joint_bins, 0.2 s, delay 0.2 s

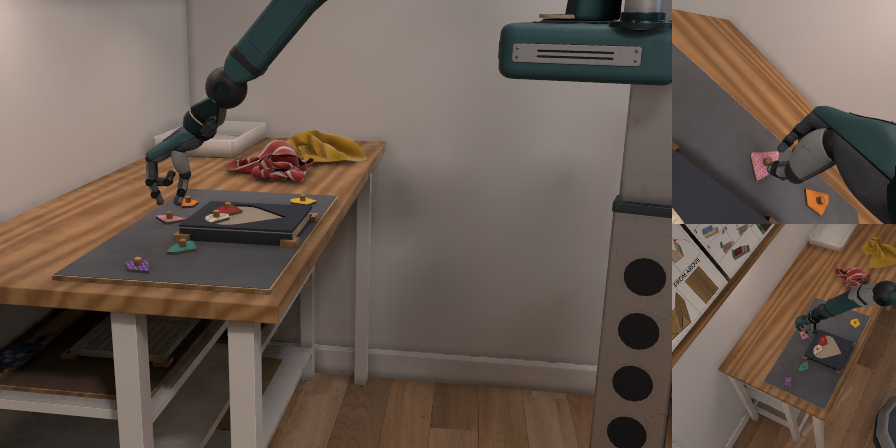R joints -17 81 58 4 0, 740 220 853, 0 0 -100, 96 28 0, 9, tips 15 30 125, 15 64 126, 6 44 74. Torso joints 803. Camera -166 1413 1207, 41 -87 -26, -90 -43 1

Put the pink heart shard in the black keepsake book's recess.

128 133 123 128 128 11 128 133 128 129 123 128 128 128 128 128
